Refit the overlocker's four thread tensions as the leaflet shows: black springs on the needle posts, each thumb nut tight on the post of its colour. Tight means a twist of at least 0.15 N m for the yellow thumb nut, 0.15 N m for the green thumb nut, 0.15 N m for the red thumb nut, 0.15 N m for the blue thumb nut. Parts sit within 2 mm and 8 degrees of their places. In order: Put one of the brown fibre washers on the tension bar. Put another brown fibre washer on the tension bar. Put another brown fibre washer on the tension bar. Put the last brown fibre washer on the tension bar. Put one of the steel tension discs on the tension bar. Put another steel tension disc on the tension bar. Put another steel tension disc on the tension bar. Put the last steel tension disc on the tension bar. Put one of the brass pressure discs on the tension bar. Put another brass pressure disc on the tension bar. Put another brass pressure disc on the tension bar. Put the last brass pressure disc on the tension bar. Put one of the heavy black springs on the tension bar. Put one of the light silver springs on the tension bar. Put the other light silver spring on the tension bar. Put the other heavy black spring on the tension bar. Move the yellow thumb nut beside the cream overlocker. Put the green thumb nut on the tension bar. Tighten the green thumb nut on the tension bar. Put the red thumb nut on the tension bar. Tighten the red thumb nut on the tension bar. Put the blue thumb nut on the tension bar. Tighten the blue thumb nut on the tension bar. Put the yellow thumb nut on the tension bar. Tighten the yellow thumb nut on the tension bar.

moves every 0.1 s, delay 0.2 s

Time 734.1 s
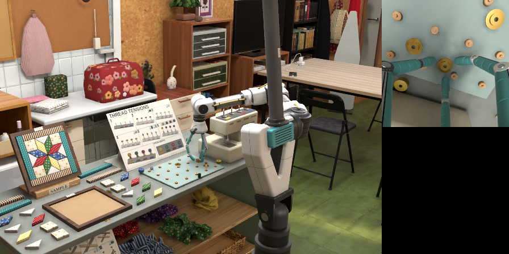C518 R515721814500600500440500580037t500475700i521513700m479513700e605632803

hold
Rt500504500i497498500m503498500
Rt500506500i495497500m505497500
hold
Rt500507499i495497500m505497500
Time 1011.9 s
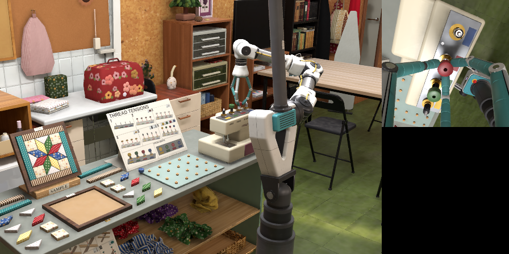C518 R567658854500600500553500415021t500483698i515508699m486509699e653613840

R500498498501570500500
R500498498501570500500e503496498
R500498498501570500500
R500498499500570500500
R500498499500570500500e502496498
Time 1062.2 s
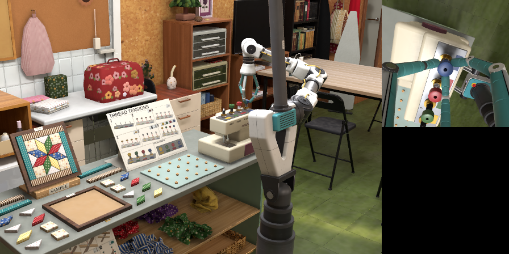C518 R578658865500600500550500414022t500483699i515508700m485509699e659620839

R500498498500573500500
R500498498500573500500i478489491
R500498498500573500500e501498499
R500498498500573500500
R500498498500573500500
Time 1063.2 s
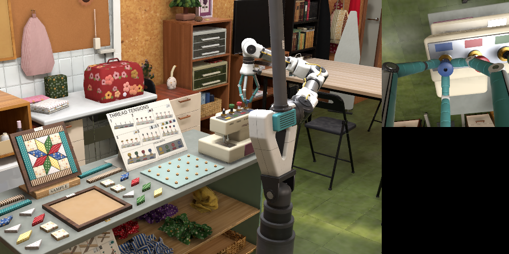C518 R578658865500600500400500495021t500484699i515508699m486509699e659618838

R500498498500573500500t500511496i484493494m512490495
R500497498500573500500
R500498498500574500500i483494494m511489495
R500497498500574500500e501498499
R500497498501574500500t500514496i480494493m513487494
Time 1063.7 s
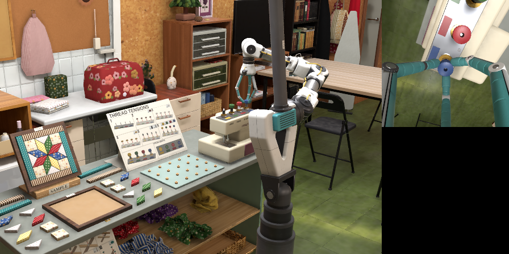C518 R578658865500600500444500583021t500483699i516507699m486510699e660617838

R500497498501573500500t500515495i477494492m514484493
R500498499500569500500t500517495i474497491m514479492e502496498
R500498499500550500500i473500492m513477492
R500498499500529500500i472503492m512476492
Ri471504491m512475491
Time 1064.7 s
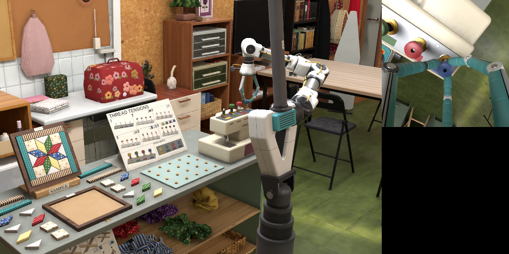C518 R577658866500600500563500577020t500484699i514504699m487513699e660615837

R502498497500536500500
R501498497500529500500
hold
R501498497
hold
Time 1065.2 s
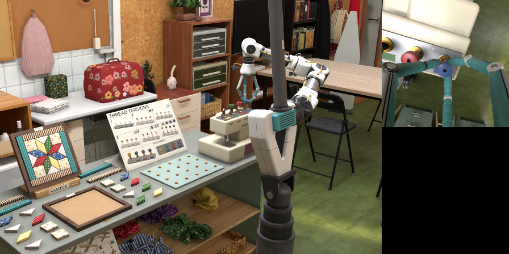C518 R577658866500600500585500552020t500484699i514504699m488513699e660615837

hold
Rt501512496i484497495m513486494
Rt500504499i493501499m503493499
Rt500499500i500501500m499500500
Rt500499500i500502500m497499500
Rt500498500i500502500m497500500
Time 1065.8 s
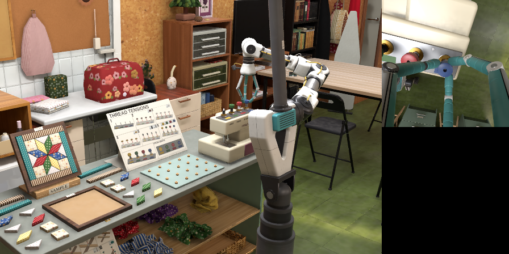C518 R578658866500600500586500551022t500483699i516503699m489515699e660615837

Rt500498500i500503500m497500500
Rt500494500i504506500m494502500
Rt500489500i510511499m489503500
Rt500490500i510510499m489502500
Ri506506500m493500500
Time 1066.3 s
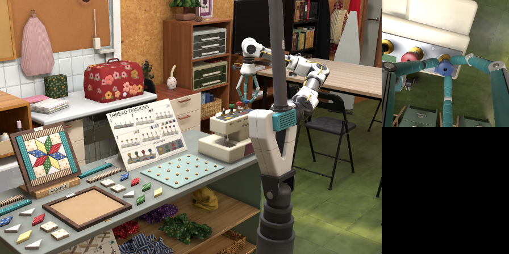C518 R578658865500600500586500551029t500479699i519506700m484515699e660615837

Rt500498500m497499500
hold
R500498498
R500496498
R500492499
R500487500501499500500
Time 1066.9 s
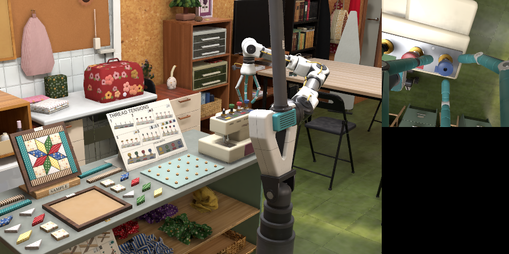C518 R578658865500600500586500551050t500469699i528516699m473516699e660615837

R500484504501498501500
R499485515503494502500
R498487528504490504500
R496491543507486506500
R495493553508483507500
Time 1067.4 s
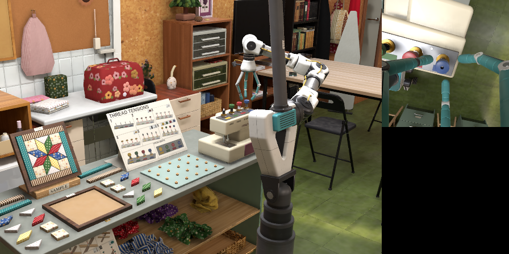C518 R577653870498600502583501555050t500469699i528516699m473516699e659613837

R495494559510481508500e495502503
R495494561511480507500e493499503
R495494562512481507500
R495493562512481507500
R495494562513481507500
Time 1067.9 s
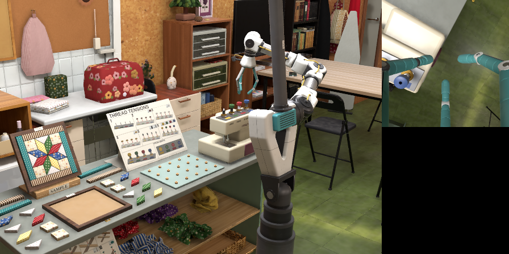C518 R574651894486598512566501575050t500469699i528516699m473516699e656613838

R495494562514481506500
R495494561514481506500
R495494560514482505500
R496495557514483504500e478496506
R496495550513485503500
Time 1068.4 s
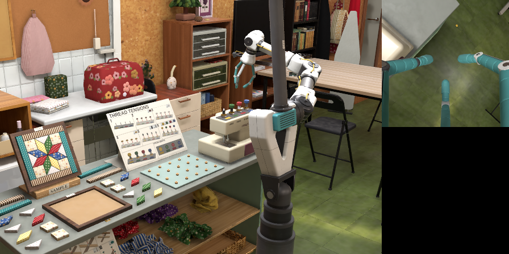C518 R571649921473594522544492589050t500469699i528516699m473516699e649613841

R497495540511488503500
R497495529509492502500
R499497517506495502500
hold
hold
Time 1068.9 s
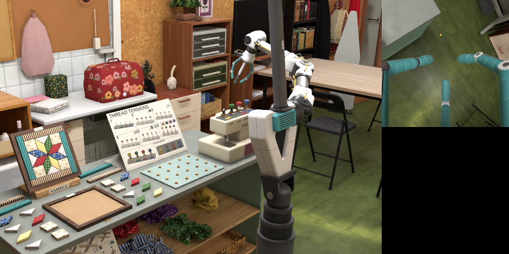C518 R569647938465589529530481594050t500469699i528516699m473516699e643612842

R500498498
hold
hold
R498498489500500499500t500505500i496498500m504497500
R496497478
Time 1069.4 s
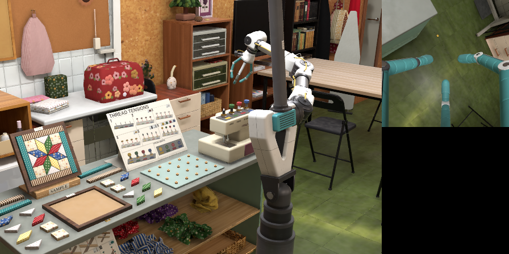C518 R569647940464588530529479594050t500469699i528516699m473516699e643612843

R493496463499500498500t500505500i496498500
R491495451499500498500
R490495442498501497500t500507498i491495498m508495498
R488495436t500501500i499500500m501500500e524503493
R488495433498500497500t500505499i493496499m507496499e521503493
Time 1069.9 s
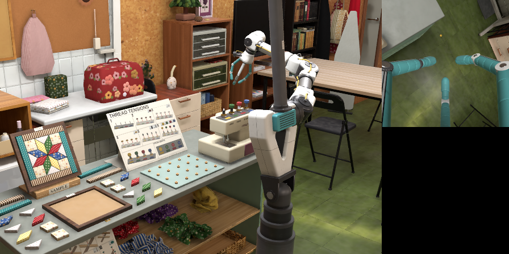C518 R567646926466589530528479594036t500476699i522512699m479512699e651614841

R488496432498500497500t500497501i503502501m497502501e517502494
R488495432497500497500e511501496
R487495433497500497500t500496501
R487495433497500497500
R488495433498499497500
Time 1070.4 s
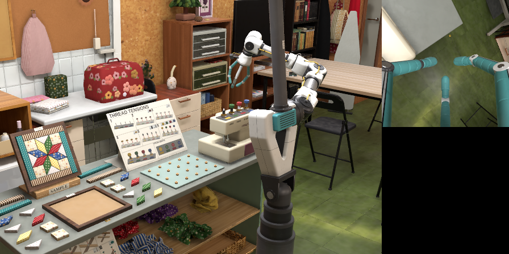C518 R562645899470591529528480594036t500476699i521512699m479512699e658615838

R488495433498500497500
R487495433498500497500
R488496437497500497500e496490499
R489496443497500497500e496487498
R492496454e497489498
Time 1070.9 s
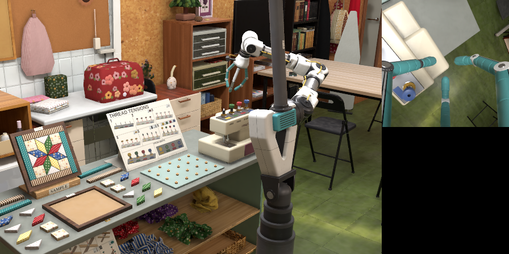C518 R557644872474593527528481594037t500475700i521512699m479512699e658613837

R494496464498500498500e496494500
R496498478e498497500
R498499489e499499500
Re501501500
R500498497500499500500
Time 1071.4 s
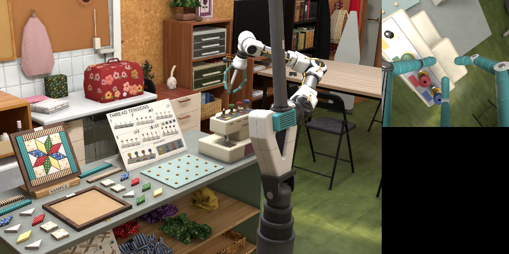C518 R555643858477594525528482594037t500475700i521512699m479512699e656609837

hold
hold
B500498500
B499492501
R501499499 B498483502
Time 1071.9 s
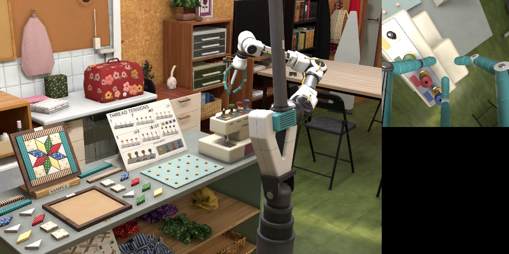C518 R554643858476594524527482595037t500475700i521512699m479512699e656609837

B497474503
B497465503
B496458504
B495451505
B494445506
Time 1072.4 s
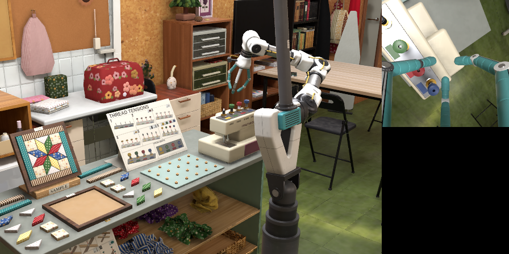C518 R563643867476594524526482595037t500475700i521512699m479512699e667610847

B493440507
B493436507
B493433507
B493430507
B493429508
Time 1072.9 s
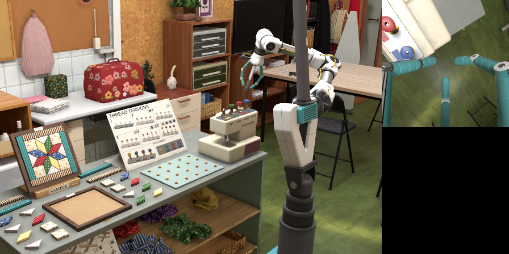C518 R582643885476594524524482595037t500475700i521512699m479512699e682610864

B493430508
B493432507
B493434507
B493437507
B494442506
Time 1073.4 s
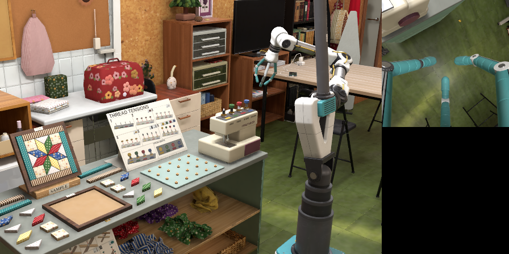C518 R604643908475594523521482596037t500475700i521512699m479512699e705610890

B494449505
B495456505
B496463504
B497471503
B498479502
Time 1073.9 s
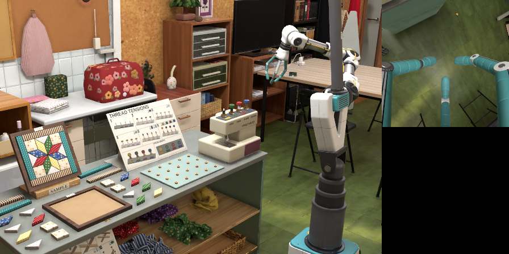C518 R620643926474594522519482597037t500475700i521512699m479512699e722609911

B499488501
B500494502
B500494506
B501488512
B503479520
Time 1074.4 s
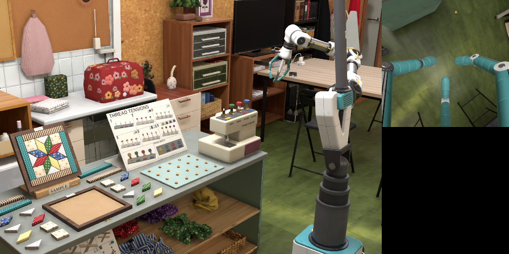C518 R624643931474594522519482597037t500475700i521512699m479512699e727609919

B504470527
B505463534
B506457541
B508452547
B509447552
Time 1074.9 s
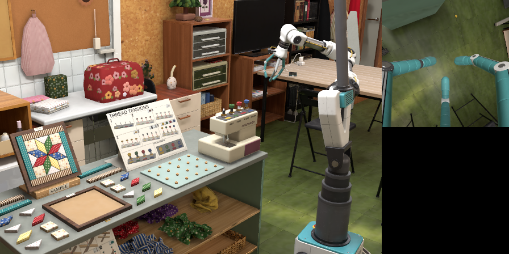C518 R618643937472594520510482598037t500475700i521512699m479512699e724610932

B510443556
B511438560
B511435564
B512432566
B512430568
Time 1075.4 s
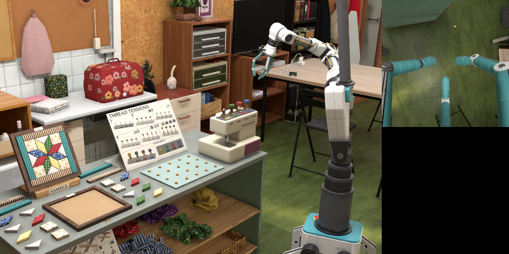C518 R599643949469594513488482598037t500475700i521512699m479512699e702610970

B513429568
B512430568
B512431567
B512432566
B512435563
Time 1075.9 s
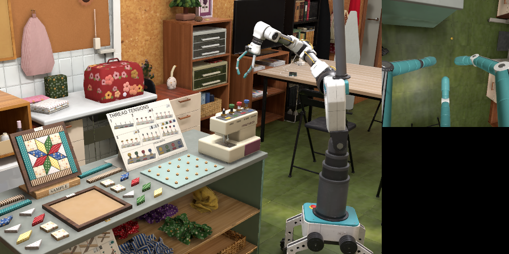C518 R579643958467594506467482593037t500475700i521512699m479512699e678609996

B511438560
B509442556
B508447551
B507453546
B507459540
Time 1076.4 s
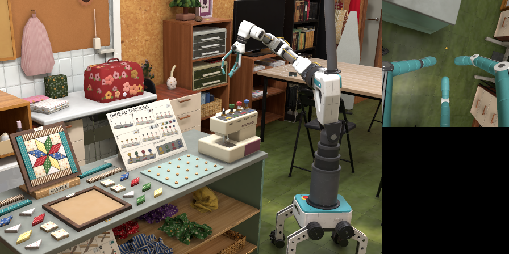C518 R558643961466594499448482584037t500475700i521512699m479512699e644609999

B505466533
B504473526
B502480519
B502487512
hold
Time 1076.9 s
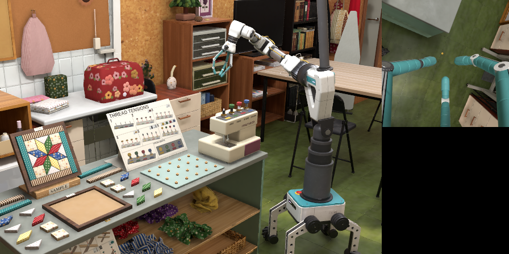C518 R544643961466594494438482576037t500475700i521512699m479512699e619609999

B502495502
B504489504
B507479507
B510470509
B513462511
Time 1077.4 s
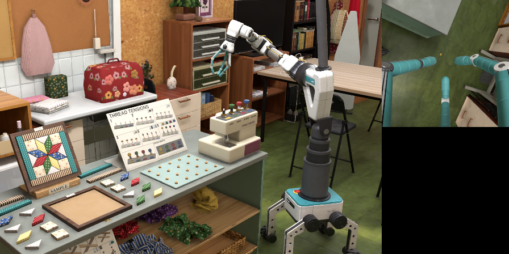C518 R542642960466594495436481575037t500475700i521512699m479512699e616609999

B516455514
B519449516
B521445518
B522440519
B524436521
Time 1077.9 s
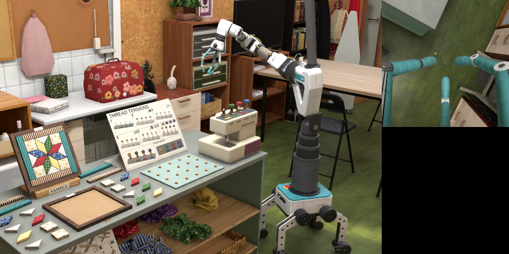C518 R524643976467594492432482572037t500475700i521512699m479512699e595610999

B525433522
B526431522
B526430522
B526431522
B525432522
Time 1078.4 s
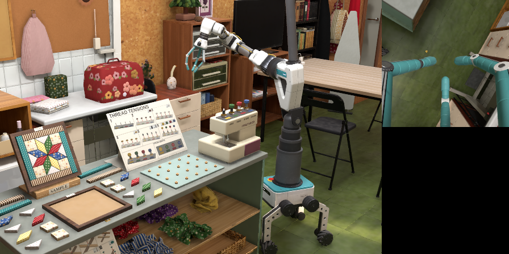C518 R502643992468594490428482567037t500475700i521512699m479512699e570610999

B525434521
B524438520
B522443519
B519448517
B516454515
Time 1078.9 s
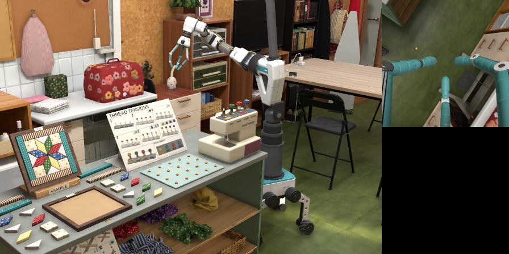C518 R476643999469594487423482561037t500475700i521512699m479512699e537609999

B514461512
B512468510
B509476508
B505484505
hold
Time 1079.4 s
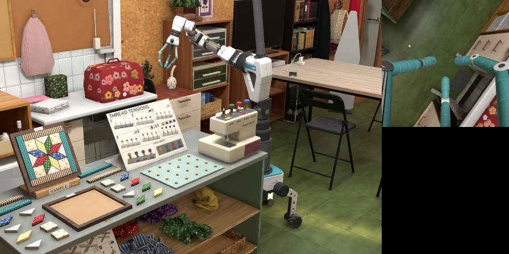C518 R459643999469594486420482557037t500475700i521512699m479512699e515609999

hold
hold
hold
hold
hold
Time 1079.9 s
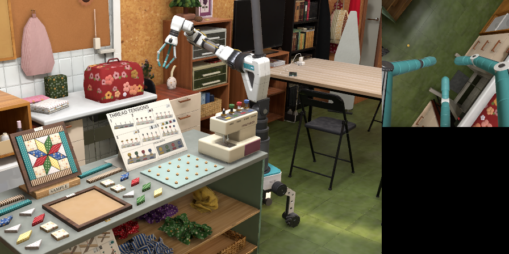C518 R458643999469594486420482557037t500475700i521512699m479512699e511608999

R502509501501498500500
R504521500502496500500
R507539498503493499500
R508553498504491499500
R509563498504489499500
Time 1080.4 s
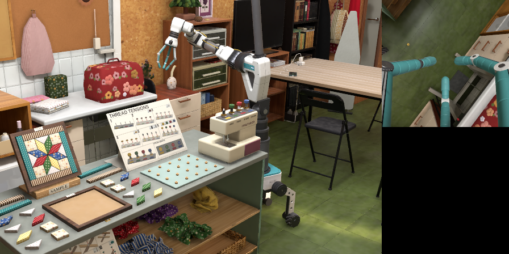C518 R458647999469594486418481554037t500475700i521512699m479512699e511610999

R510568498505489499500e503524511
R511570498505488498500e502523509
R511571497505488498500e501521507
R511572497504487498500e500523505
R511572498504487498500e499521504
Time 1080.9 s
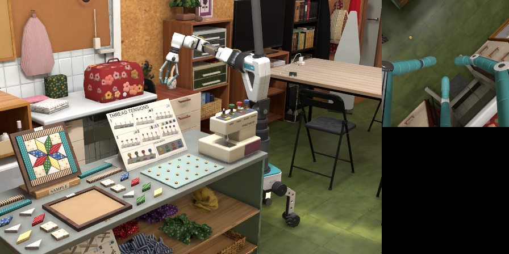C518 R462674999473596488411480540037t500475700i521512699m479512699e511619999

R511572498504487498500
R511571498504488498500
R510571498504488498500
R510571498504488499500
R510571498504487499500e491516492
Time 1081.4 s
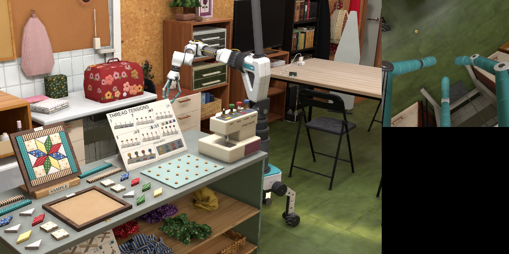C518 R466704999479597490404481522037t500475700i521512699m479512699e510627999

R511571497504487498500
R510571497503487498500
R510572498503487498500
R510572499503487498500e489527486
R511572498503487498500
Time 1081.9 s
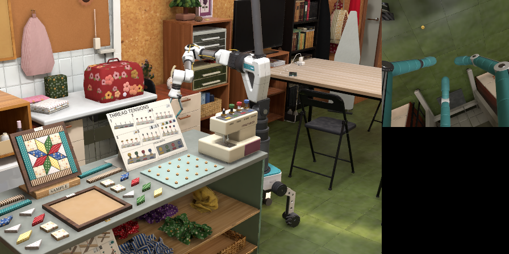C518 R470734999483598493401484504037t500475700i521512699m479512699e505634999

R511571498503487498500
R511571498503487498500
R510571498502487498500e491536479
R510571497502487498500
R510572498502488498500
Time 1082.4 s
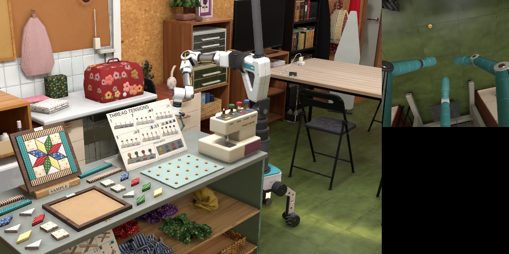C518 R474767999489599495402488483037t500475700i521512699m479512699e499648999

R510572498502488498500
R510571498502487498500
R510571498502487498500e499543472
R510571498502487497500
R510571498502487497500
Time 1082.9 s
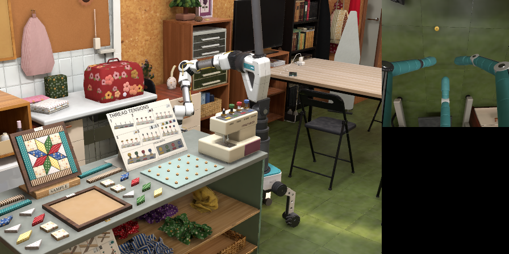C518 R478797999493600497407492465037t500475700i521512699m479512699e496664999

R510571498502487497500
R510570498501487498500
R509566498501488498500
R508560498501489498500e516543467
R507548498501491499500e515536472
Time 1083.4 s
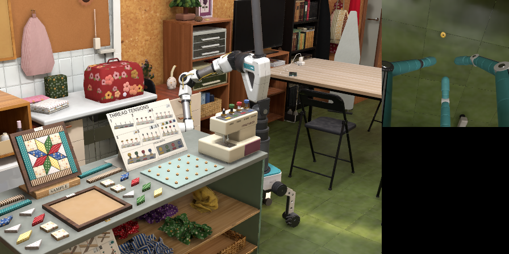C518 R482827999498600499414498448037t500475700i521512699m479512699e498682999

R506535499501494499500
R504520499500496500500
hold
R501502500
hold
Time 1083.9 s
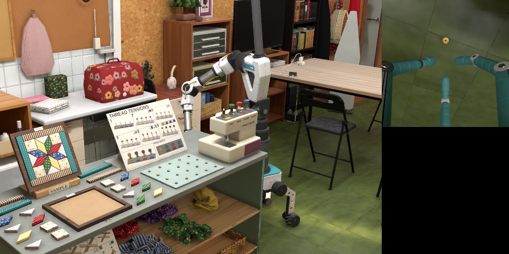C518 R484842999500600500419500441037t500475700i521512699m479512699e502692999

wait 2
R501500500
R502505500e505512505
R503511501e508523510
R503519502501500499500e510534515
R503525502e509540515
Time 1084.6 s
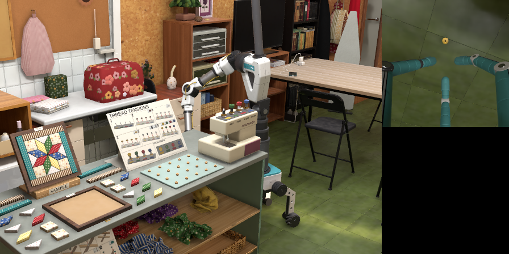C518 R484844999500600500420500440037t500475700i521512699m479512699e504695999

R502531501e510545513
R502534501e510546510
R502532500e508543509
R502529501e505539508
R502525501e502535509
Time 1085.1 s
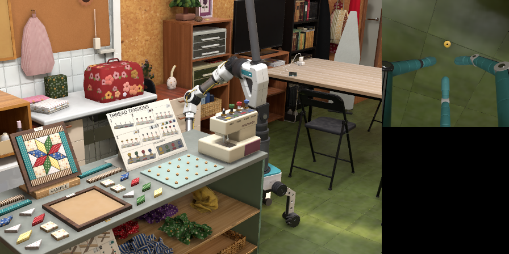C518 R486855999502600500420501440037t500475700i521512699m479512699e507709999

R502526501500500500500e502535508
R501525500e501534508
R501526500e501535507
R501526501e502535507
R501525501e502534507
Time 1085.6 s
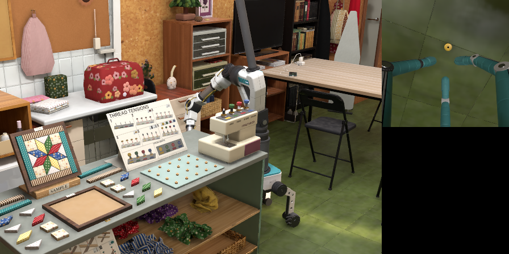C518 R486867999502600500420502440037t500475700i521512699m479512699e508724999

R501525499e502535505
R500524500e501533506
R501525500e502535505
R500525500e502534506
R500525500e503535505
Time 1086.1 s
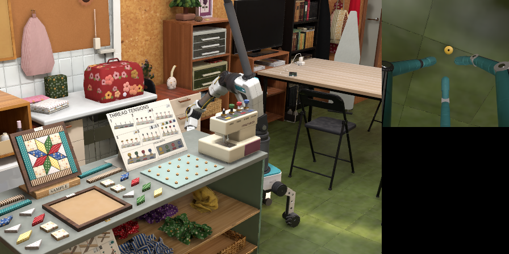C518 R486879999502600500420502441037t500475700i521512699m479512699e509741999

R499524499e504535505
R498524499500500501500e505535504
R498523498e507535504
R497520498e507534505
R496514498500500501500e507530507
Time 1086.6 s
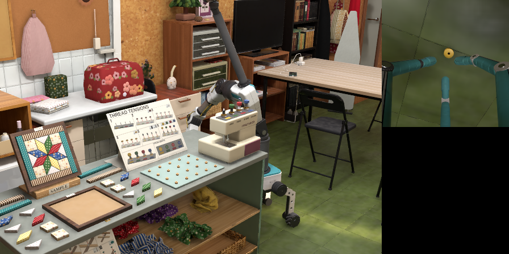C518 R486889999502600500420502441037t500475700i521512699m479512699e510752999

R496507498499500502500e509522506
R496501499e508513503
R498498499
hold
hold
